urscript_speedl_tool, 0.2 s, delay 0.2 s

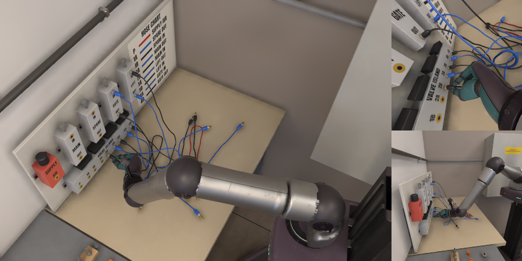R -289 1219 773, -79 39 47, 58 21 79, 0, tips 12 37 124, 16 54 126, 7 44 66, -9 40 58, -21 40 53. Base. Camera 1280, 0 80 59, 100 0 0

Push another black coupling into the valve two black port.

speedl(in_tool([0.001, 0.000, -0.003, 0.00, 0.00, 0.00]), a=5)
rq_move(255)
set_thumb([0.000, 0.000, 0.000])
set_index([0.000, 0.000, 0.000])
set_middle([0.000, 0.005, -0.007])
set_ring([-0.005, 0.004, -0.003])
set_little([0.000, 0.000, 0.000])
set_base([0.000, 0.000, 0.00])
